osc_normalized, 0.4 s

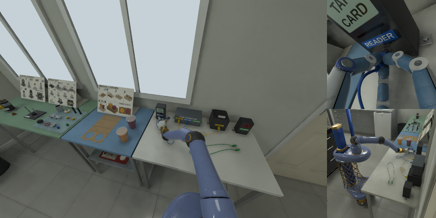R 780 361 48, 89 42 -18, 0 -39 -92, 5, tips 0 -8 146, 8 6 144, -9 10 145. Base. Camera 25 169 780, 77 16 -62, 20 -98 0

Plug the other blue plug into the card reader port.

[0.033, 0.000, -0.003, 0.000, 0.000, 0.007, 1.00, 0.000, 0.000, 0.000, 0.000, 0.000, 0.000, 0.000, 0.000, 0.000, 0.000, 0.000, 0.000]
